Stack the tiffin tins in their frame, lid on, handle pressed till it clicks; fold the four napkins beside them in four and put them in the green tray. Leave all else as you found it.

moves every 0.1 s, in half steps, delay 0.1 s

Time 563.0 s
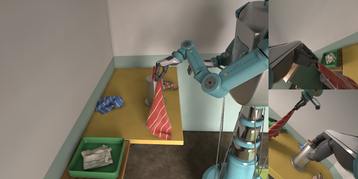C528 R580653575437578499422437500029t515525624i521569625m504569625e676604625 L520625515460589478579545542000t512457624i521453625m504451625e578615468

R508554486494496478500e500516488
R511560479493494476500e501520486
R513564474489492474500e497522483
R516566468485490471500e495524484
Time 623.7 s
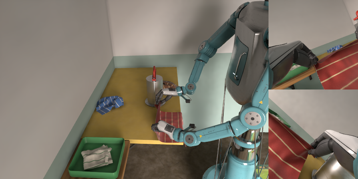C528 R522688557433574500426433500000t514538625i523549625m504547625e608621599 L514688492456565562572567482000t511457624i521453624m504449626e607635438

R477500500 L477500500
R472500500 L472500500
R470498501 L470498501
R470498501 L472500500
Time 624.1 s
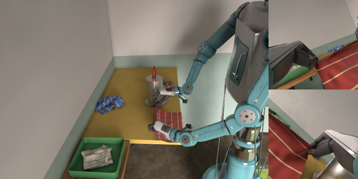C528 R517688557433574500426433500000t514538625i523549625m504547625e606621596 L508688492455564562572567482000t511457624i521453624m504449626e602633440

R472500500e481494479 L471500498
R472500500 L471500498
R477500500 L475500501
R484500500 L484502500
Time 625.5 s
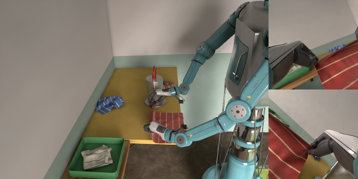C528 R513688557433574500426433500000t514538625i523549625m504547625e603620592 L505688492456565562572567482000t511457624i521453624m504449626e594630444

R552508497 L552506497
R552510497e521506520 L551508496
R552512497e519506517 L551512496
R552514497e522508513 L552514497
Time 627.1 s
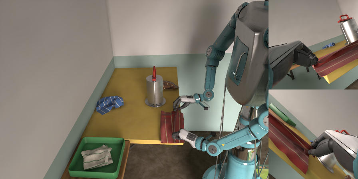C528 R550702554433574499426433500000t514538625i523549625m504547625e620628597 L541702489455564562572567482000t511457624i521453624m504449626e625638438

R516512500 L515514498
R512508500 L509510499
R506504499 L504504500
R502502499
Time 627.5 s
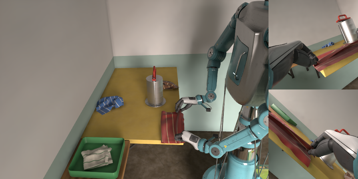C528 R554704554433574500426433500000t514538625i523549625m504547625e622629596 L544704489455565562572567482000t511457624i521453624m504449626e626638440

hold
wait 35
Rt503520493i497488495m500495497 L502500499t505485495i499509496
R504498500t502515495i497492497m500498498 L503498498t505490497i499505498m500504498
R509494499t501504498i499506501m500507500 L509494495t504502500i500494501m500496499
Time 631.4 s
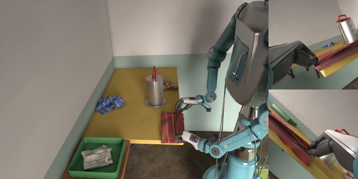C528 R554705554433574500426433500000t514538625i523549625m504547625e622629596 L544704489455565562572567482000t511457624i521453624m504449626e626638439

R516490500t501504499i499502500m501505500 L517490493t504502500m500498499
R525486499t502498499i500511501m501510500 L524486490t504509501i500486502m500493499
R531482498t502501499i500507499m500505500 L532484488t506504501m500499500
R534478499t502495499i500512497m500508500 L530480487t505508500i500485498m500494500
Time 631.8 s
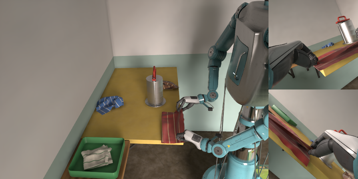C528 R557702554433574500426433500000t514538625i521552626m504553625e624629598 L547702488456565562572567482000t512460624i521449626m504445625e631638437

R534470503t500498500i500503499m500501500 L522476482500502500500t501502500i500496499m500499500
R537454511t500493500i500505500m500505500e510478545 L509466476498512504500t499506500i500496500m500494500
R536438518i500502501m500504500 L498458473492522507500t498503500i500500501m500496500
R528438520t500490500i500508500m500510500 L493460476491528508500t499508500i500494500m500491500
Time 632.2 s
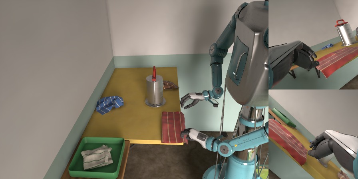C528 R565695554433574500426433500009t515535624i521561625m504559625e627626606 L552697484457565563571567479011t516466624i521438625m504441625e637636429

R522446522 L492466479491530508500t500502500i500499500m500498500
R516452523 L493470481490532511500t500506500i500494500m500494500
R513456522 L493470483490532511500t500502500i500498500m500498500
R513456522t500498500m500501500 L493472483491532508500t500507500i500493500m500492500
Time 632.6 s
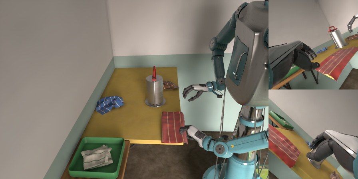C528 R570683559433575500425433500027t515526624i521568625m504568625e631620616 L551689479467567566560569460022t515472624i521435626m504435625e631631415

R513454522 L493472483492532507500t500502500i500499500m500499500
R512450523e507466535 L492470486493534509500t500506500i500494500m500494500
R513446525e507462535 L487468487494534510500t500502500i500498500m500499500
R515446526 L481468488496532509500t500507500i500493500m500494500
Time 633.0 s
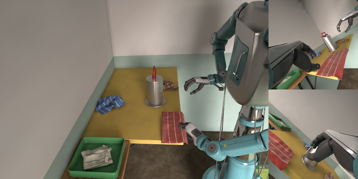C528 R573673564433574500426433500029t515524624i521568625m504569625e633613624 L550683476479570568543570443031t515476624i521430626m504430625e620626407

R514448527 L477468488496532509500t500502500i500499500m500499500
R514448527 L473468490497532511500t500505500i500495500m500495500
R511448526 L470470492500532512500t500502500i500499500m500498500
R510450524 L466472494500532512500t500504500i500496500m500496500
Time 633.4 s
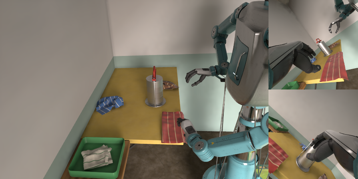C528 R576661570433574500426433500029t515524624i521568625m504569625e637604631 L545676473490570570523570433040t515481624i521425626m504426625e608621405

R508452525 L465472495499532510500t500502500i500499500m500498500
R506460522 L470478497501526509500t500503500i500497500m500497500
R505472516 L478484499501518506500
R502486508 L490492499501510502500
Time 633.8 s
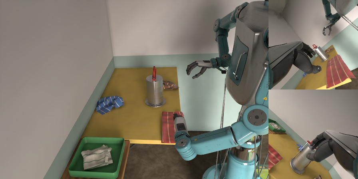C528 R578651575433574500426433500029t515524624i521568625m504569625e642595637 L539670472500570572502572430047t515484624i521422626m504422625e594618411

hold
L500500500
hold
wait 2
R500504500 L500504500
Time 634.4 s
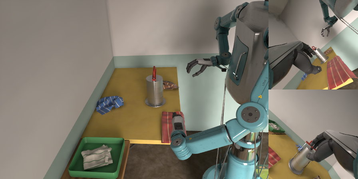C528 R578649576433574500426433500029t515524624i521568625m504569625e643593637 L538669472503569572498572431050t515486624i521421626m504420625e591618413

R500514500e509516499 L500514500e502514499
R500528500e518534499 L498528501e500530496
R500542500e521548499 L500542500e499540494
R500552500e517552497 L500552500e495542499
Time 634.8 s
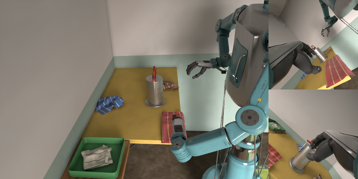C528 R578654576433574500426433500029t515524624i521568625m504569625e644597637 L538674472503569572498572431050t515486624i521421626m504420625e591621413

R500554500e512552497 L500554500e495544503
R500546500e511548498 L500548500e497542499
R500540500e509544499 L500542500e499540494
R500540500e507542500 L500540500e499540491
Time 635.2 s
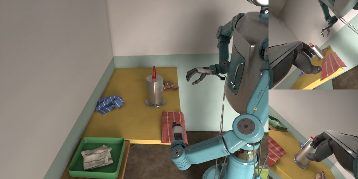C528 R578665576433574500426433500029t515524624i521568625m504569625e647608637 L538685472502569572498572431050t515486624i521421626m504420625e590630413

R500542500e504544500 L500542500e500542493
R500542500e506544499 L500542500e499542494
R500540500e507542500 L500540500e498540492
R500538500e507542500 L500538500e498538489
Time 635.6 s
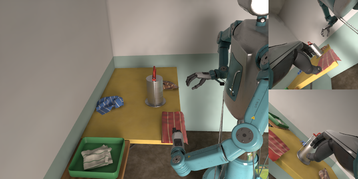C528 R578674576433574500426433500029t515524624i521568625m504569625e649618637 L538694472503569572498572431050t515486624i521421626m504420625e590639411

R500536500e507540500 L500536500e499538487
R500528500e508536502 L500528500e501536483
R500516500e510524501 L500514500e503522485
Re509508499
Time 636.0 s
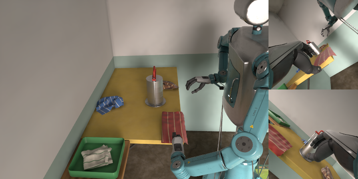C528 R578681576433574500426433500029t515524624i521568625m504569625e650626637 L538701472503570572498572430050t515486624i521421626m504420625e590647409

hold
hold
hold
L499504503
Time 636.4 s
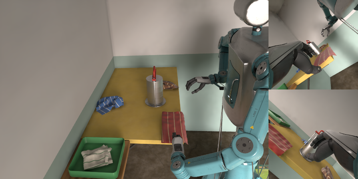C528 R578681576433574500426433500029t515524624i521568625m504569625e652627637 L538700472502569572498572431050t515486624i521421626m504420625e590648408

R500500500 L498510508503502501500
L496518516505502501500t500499500i500501500m500501500
L494526525507504500500
L494530534507504500500t500498500i500503500m500503500
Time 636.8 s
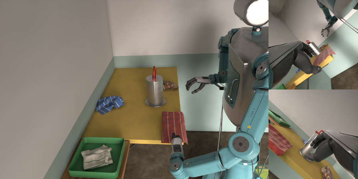C528 R578681576433574500426433500029t515524624i521568625m504569625e652627637 L537703475503567574497574433049t515485624i521421626m504421625e588649411

L497530539504504500500t501496500m500501500
L499526542503502501500t500498500m500502500
L502518538t500497500i500502500
L503512533500500500500t500493499i500505499m500503499
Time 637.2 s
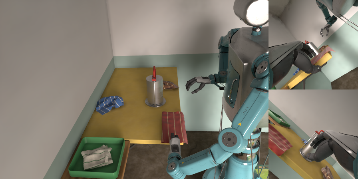C528 R578681576433574500426433500029t515524624i521568625m504569625e651627637 L537709483505564576495576436044t515483624i521423626m504423625e583653423

L504508530t500501500i500501500m500501500
L503506528t500496500i500504500m500502500
L503502524t500500501i500501500
L503496517t500496500i500505500m500507500
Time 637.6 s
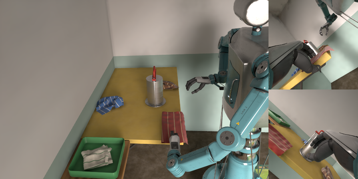C528 R578681576433574500426433500029t515524624i521568625m504569625e651627637 L537710490505564576495576436039t515480624i521427625m504425625e583654427

L502494511t500496500i500505500m500505500
L501494506t500493500i500507500m500507500
L501496502t500490500m500506500
L501496497t500494500i500507500m500507500
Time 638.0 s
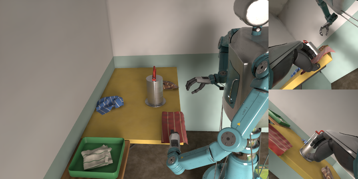C528 R578681576433574500426433500029t515524624i521568625m504569625e651627637 L538709492505565576495576436027t515474625i521433625m504431625e584654426

L500498496t500495500m500510500
L500500496t500502500i500505500m500505500
L500502496i500505500m500505500
L500504496i500505500m500505500
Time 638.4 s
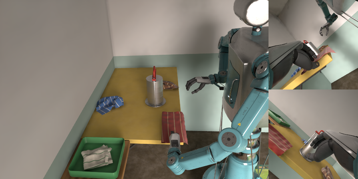C528 R578681576433574500426433500029t515524624i521568625m504569625e651627637 L538709491505565576495576436015t515470625i521439625m504440625e584654425

Li500505500m500505500
Li500506500m500505500
Li500506500m500506500
Li500506500m500505500
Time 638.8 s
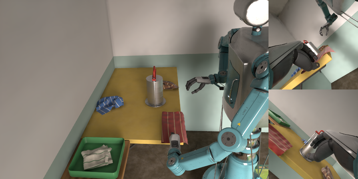C528 R578681576433574500426433500029t515524624i521568625m504569625e651627637 L538709491505565576496576436011t515472625i521445626m504446626e584654426

Li500507499m500506500
Lt500495499i500504499m500502499
Lt501488497i499507497m501504497
L500504500t501483496i498510496m501506497
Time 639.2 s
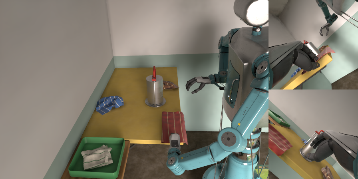C528 R578681576433574500426433500029t515524624i521568625m504569625e651627637 L538709491505564576495577436006t515470624i522450626m504449626e584654426

L501502502t501484495i498511495m501506497
L501500502
L501500502i500511495m500506497
Lt501491498i500508497m500505498
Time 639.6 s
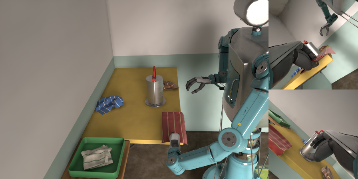C528 R578681576433574500426433500029t515524624i521568625m504569625e651627637 L538708491505564576495577436000t515465623i520451625m504450625e584654425

Lt501496499i500505498m500503499
hold
Lt501494499m500503499
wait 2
L501496502
L499490503497500499500m501504498
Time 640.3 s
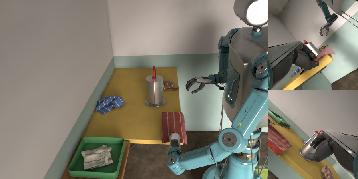C528 R578681576433574500426433500029t515524624i521568625m504569625e651627637 L538708491505564576495576436000t515466624i521452625m504450626e584654425

L500484504496500500500
L501478506494500501500
L502472511491500501500t501493498i500505498
L502468515491500501500t501494498
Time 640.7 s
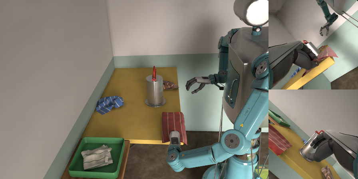C528 R578681576433574500426433500029t515524624i521568625m504569625e651627637 L538705492505567574495574433000t515466624i521452625m505452625e586653420

L503462521487500501500t501493498
L504458530482500501500t501492498i499506498m500503499
L504458537482500501500t501490497m500504498
L505460539479500501500t501489497i498507497
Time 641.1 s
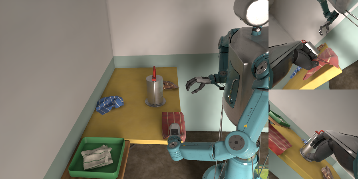C528 R578681576433574500426433500029t515524624i521568625m504569625e651627637 L539698496504574567495567426000t515466624i522452625m505452625e586649413

L506462541478500502500t501487496i498508496m500505498
L507462543478500502500t501486496i498509496
L506468545477500500500i499510496m500505498
L506472550475500501500t502485495
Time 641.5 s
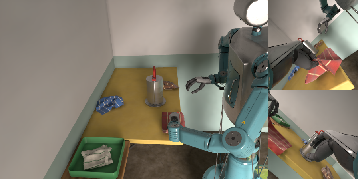C528 R578681576433574500426433500029t515524624i521568625m504569625e651627637 L540690505503584554494554416000t514465624i520452625m504453625e581642410

L505478553476500503500t502484495i500511495m500505497
L506480554478500502500i499511495m501505497
L508484553479500501500t502483494m501505497
L509488555479500501500
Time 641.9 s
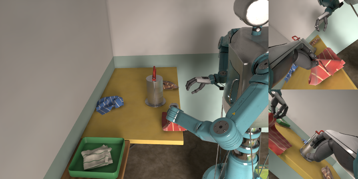C528 R578681576433574500426433500029t515524624i521568625m504569625e651627637 L541686515502593538493538408000t515465624i522454624m504454625e570634415

L508496556478500502500
L506502554478500502500
L505510553479498501500
L505514553479498501500
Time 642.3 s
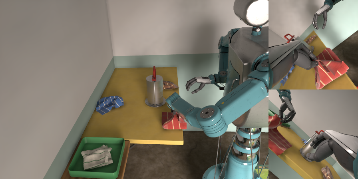C528 R578681576433574500426433500029t515524624i521568625m504569625e651627637 L543685526501597522493522403000t514465624i519453624m505454625e560627426

L505516553478500502500
L507520551478500502500
L506526550476500503500
L505530548475500501500
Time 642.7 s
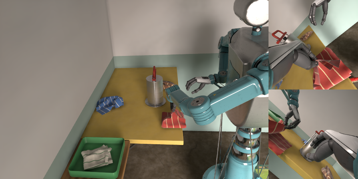C528 R578681576433574500426433500029t515524624i521568625m504569625e651627637 L544689537500600506493506400000t514465624i519453624m505454625e556626442

L506534545473500502500
L506534541473500502500
L506530534478500502500
L505526527482500501500
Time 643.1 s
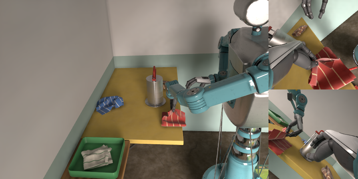C528 R578681576433574500426433500029t515524624i521568625m504569625e651627637 L545696546499599487493487401000t514465624i519453624m505454625e556625461

L503526521483500503500e520514553
L501524518485500502500e521516548
L500522516487500501500e523514547
L502520515488500503500e525512546
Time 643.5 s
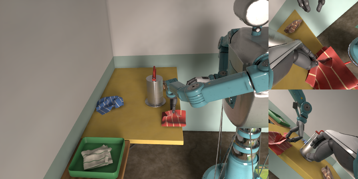C528 R578681576433574500426433500029t515524624i521568625m504569625e651627637 L546701550498597474493474404000t514465624i519453624m505454625e560627474

L503518512489500502500e523508540
L503514510492500502500e518506531
hold
hold
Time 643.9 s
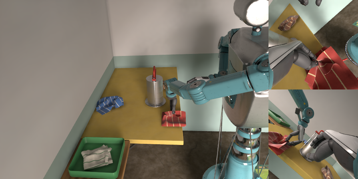C528 R578681576433574500426433500029t515524624i521568625m504569625e651627637 L547705553498594466494466406000t514465624i519453624m505454625e565629482

L500500500500500500500
hold
hold
hold
L498500501504500500500t503484495m500505498
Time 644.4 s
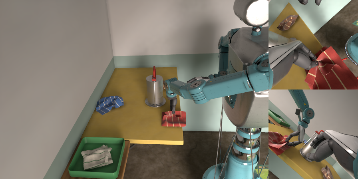C528 R578681576433574500426433500029t515524624i521568625m504569625e651627637 L547705553497594466494466406000t514465624i519453624m505454625e565629482

L498502504509500499500t503487496i501507497m500502498
L500502507511502498500t502497499i502492501m499492500
L502502511511502498500t501497500
L500502512509502499500t501504501i501484502m500486501
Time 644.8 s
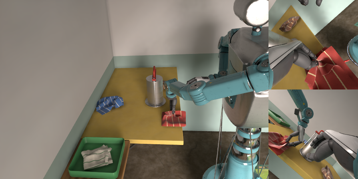C528 R578681576433574500426433500029t515524624i521568625m504569625e651627637 L546705554498596471493471405000t514464624i521452625m504452625e565630481

L500502512509502499500t501502501i500491500m500493501
L500502516509502499500t500507501i500491500m500491501
L501502518509502499500t500505500i500497499m500495500
L503502521507502500500
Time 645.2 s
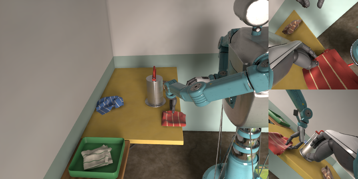C528 R578681576433574500426433500029t515524624i521568625m504569625e651627637 L546706557498597477491477403011t515466625i521439625m504440626e566632481

L503502521507500500500t500501500i500501500m500499500
L503500521507500500500t500501500i500499500m500499500
L501500518509500499500t500502500i500498500m500498500
L500492512516500500500
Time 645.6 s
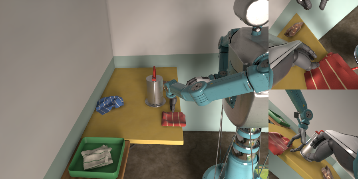C528 R578681576433574500426433500029t515524624i521568625m504569625e651627637 L547706562498598483491483402018t515470625i521437625m504436625e568632483

L499480503525498499500
L501462495527494498500t500501500i500499500
L504446491527490498500t500501500i500499500m500499500
L504438491522488498500
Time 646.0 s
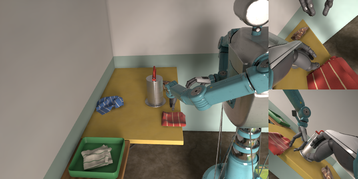C528 R578681576433574500426433500029t515524624i521568625m504569625e651627637 L547702563499600498493498400022t515471625i521435625m504434625e565635475

L504438491518486499500
L503450494513488499500
L504466495509492499500
L502482499
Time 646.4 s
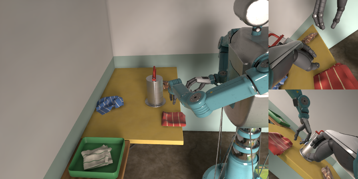C528 R578681576433574500426433500029t515524624i521568625m504569625e651627637 L548689562498599512502512401023t515472625i521434625m504434625e561634463

hold
L500500500
hold
L502500499502500499500t500502500i500498500m500498500e507512496
